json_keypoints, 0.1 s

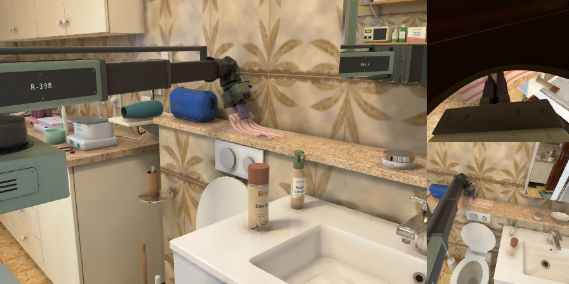R 859 120 1058, 0 -48 -88, 1 -88 48, 3. Base. Camera -111 -835 1287, 64 73 -23, 75 -66 -1
{"arm": {"points": [858.9, 178.0, 1163.6, 859.2, 130.2, 1052.9, 859.4, 110.3, 1063.8]}, "base": [0.0, 0.0, 0.000]}

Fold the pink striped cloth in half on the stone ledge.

{"arm": {"points": [859.8, 167.7, 1159.2, 859.2, 136.9, 1042.8, 859.5, 118.0, 1049.5]}}
